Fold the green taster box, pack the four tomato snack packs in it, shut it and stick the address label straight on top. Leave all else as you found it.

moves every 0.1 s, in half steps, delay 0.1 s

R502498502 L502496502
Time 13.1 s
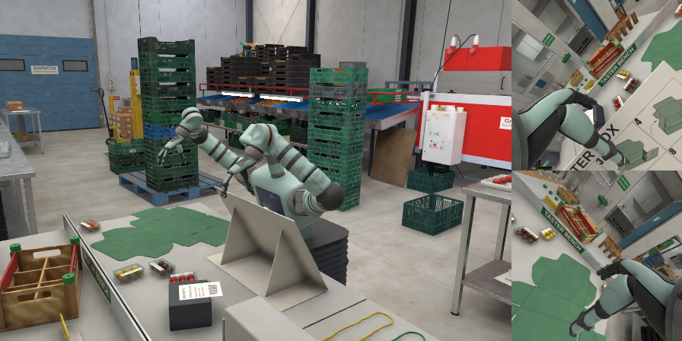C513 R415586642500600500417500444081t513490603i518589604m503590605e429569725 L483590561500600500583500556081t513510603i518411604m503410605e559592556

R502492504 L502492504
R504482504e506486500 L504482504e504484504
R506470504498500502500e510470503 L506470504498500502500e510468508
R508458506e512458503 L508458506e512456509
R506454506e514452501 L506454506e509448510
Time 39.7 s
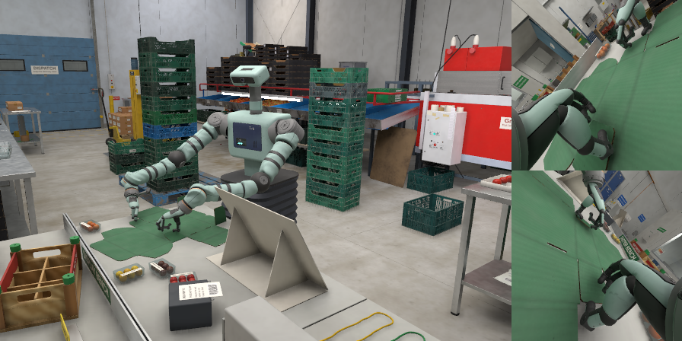C513 R364659672505599484528483405024t511513591i513563591m505536563e395607758 L407657635483599496595517528022t513485590i514437591m505464562e503613673

R525436479t504503499
R536440470t505504499
R546450462t506504499 Lt503501502
R552464457t506505499
R556482453500504500500t506504499 Lt504501503
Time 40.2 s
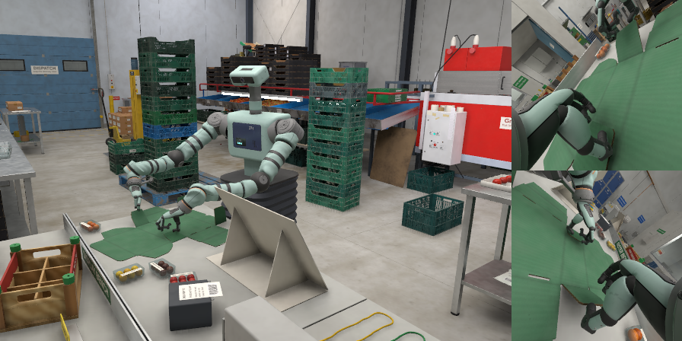C513 R371643666504599484528483405023t511514590i513563591m505536563e394605758 L407657635483599495595517528022t512485590i514437591m505464562e503613673

R556498453498508500500t506503500
R552516455498516498500
R546528456498524498500
R542538462498528500500t501497501
R534546470498528502500t499498501
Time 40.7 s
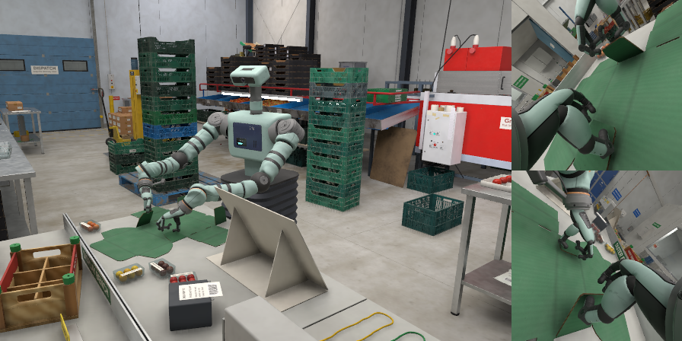C513 R385646654503599483514483402019t517518590i513563591m505536563e401609752 L408657634483599496595517528022t514484591i514437591m505464562e503613673

R525554477500528500500t498498501 Lt502502502
R519556483500526500500t497498501 L506504502
R510534491498516502500 L526478505498506500500e535512488
R504504504t498499501 L552448511498512500500
R503476528500496500500t498498502 L569444522500514502500
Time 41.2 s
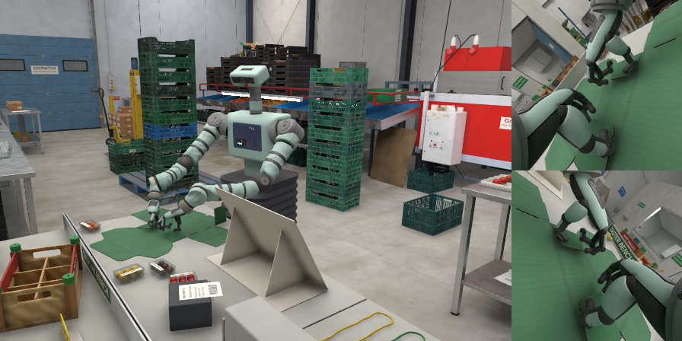C513 R390657649499598483494483402021t515516589i513563591m505536563e407613751 L411654635484599495595517525023t516485592i514437591m505464562e510616671

R501448552500490500500 L581458528502516502500t499500499
R508442573500486500500 L589472525500518500500t498499498
R516456587500482500500 L593480513500522500500
R507472592500480500500t500501500 L596488495500524498500
R493484594500478500500t500501499 L595496479502524498500
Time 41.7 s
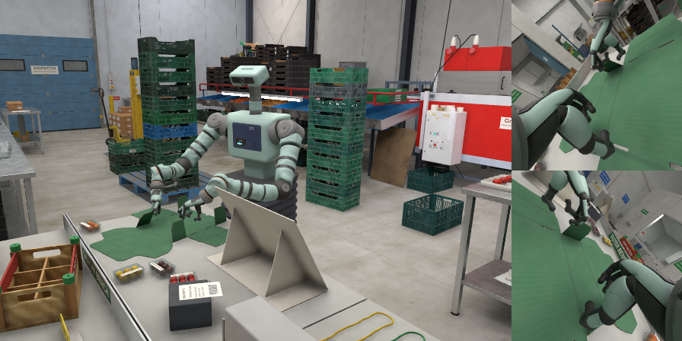C513 R391647666500598482505482402023t513514591i513563591m505536563e399619770 L434646640482598498598518509022t514485591i514437591m505464562e533621668

R475492591500476498500 L592500467502522500500
R462496586500476498500e475492567 L588502458500518500500
R452500584502478500500e479490561 L583508452
R446502581502482500500 L577514448500504498500
R440508575 L573516446e530492498
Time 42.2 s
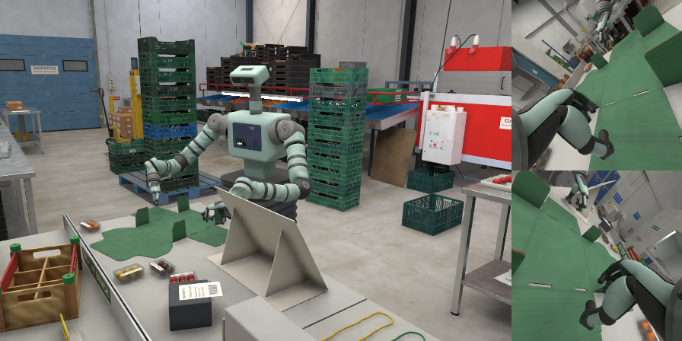C513 R382646689504598483524483405022t513515590i513563591m505536563e392617789 L458647630482598501598518494022t514485591i514437591m505463562e550618665

R433512567500496498500 L567514447
R431516563 L542508468500500500500
R435516557 L514502491
R460508536 L502498500
R487500513
